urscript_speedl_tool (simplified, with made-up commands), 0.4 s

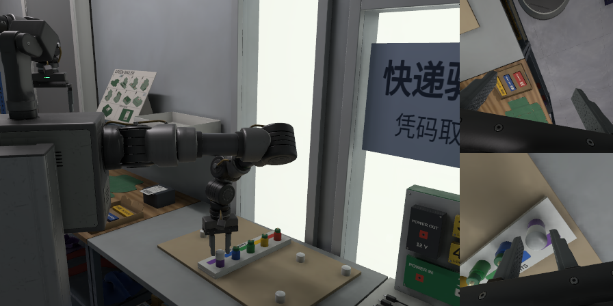R -29 649 1205, 0 100 0, -96 0 -28, 40. L -598 196 1340, 0 100 0, -98 0 -19, 110. Base. Camera 737, 0 25 97, 100 0 0

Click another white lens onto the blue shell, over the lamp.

right: speedl(in_tool([0.111, -0.067, -0.078, -0.01, 0.00, 0.00]), a=5)
right: rq_move(151)
left: speedl(in_tool([0.000, 0.000, 0.000, 0.00, 0.00, 0.00]), a=5)
left: rq_move(0)
set_base([0.000, 0.000, 0.000])
